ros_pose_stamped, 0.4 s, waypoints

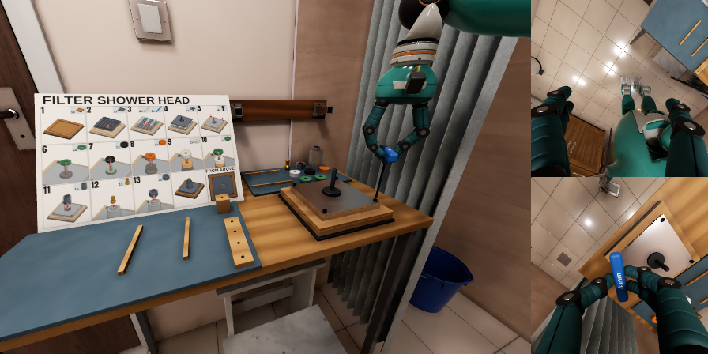R 204 -516 159, 1 0 -100, 96 29 1, 10, tips 0 -13 145, 12 13 146, -12 15 146. L 342 184 389, 0 0 -100, 0 -100 0, 126, tips 0 75 145, 12 -74 147, -12 -74 147. Base. Head -52 22. Camera 165 -73 251, 58 -73 -37, -78 -62 0
right_pose: {position: {x: 0.2039, y: -0.5165, z: 0.1587}, orientation: {x: 0.594, y: 0.804, z: 0.005, w: 0.003}}
right_gripper: {position: 0.0103}
right_thumb: {thumb_x: 0.0000, thumb_y: -0.0134, thumb_z: 0.1449}
right_index: {index_x: 0.0115, index_y: 0.0129, index_z: 0.1461}
right_middle: {middle_x: -0.0115, middle_y: 0.0152, middle_z: 0.1459}
left_pose: {position: {x: 0.3417, y: 0.1839, z: 0.3888}, orientation: {x: 1.000, y: 0.000, z: -0.002, w: 0.000}}
left_gripper: {position: 0.1261}
left_thumb: {thumb_x: 0.0000, thumb_y: 0.0751, thumb_z: 0.1454}
left_index: {index_x: 0.0115, index_y: -0.0740, index_z: 0.1466}
left_middle: {middle_x: -0.0115, middle_y: -0.0740, middle_z: 0.1466}
base: {forward: 0.0000, left: 0.0000, turn_left: 0.000}
head: {pan: -0.900, tilt: 0.383}

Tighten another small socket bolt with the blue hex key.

right_pose: {position: {x: 0.2011, y: -0.5177, z: 0.1593}, orientation: {x: 0.160, y: 0.987, z: 0.004, w: 0.008}}
right_gripper: {position: 0.0000}
right_thumb: {thumb_x: 0.0000, thumb_y: 0.0057, thumb_z: 0.1361}
right_index: {index_x: 0.0115, index_y: 0.0005, index_z: 0.1412}
right_middle: {middle_x: -0.0115, middle_y: -0.0041, middle_z: 0.1377}
left_pose: {position: {x: 0.3415, y: 0.1839, z: 0.3890}, orientation: {x: 1.000, y: 0.000, z: -0.002, w: 0.000}}
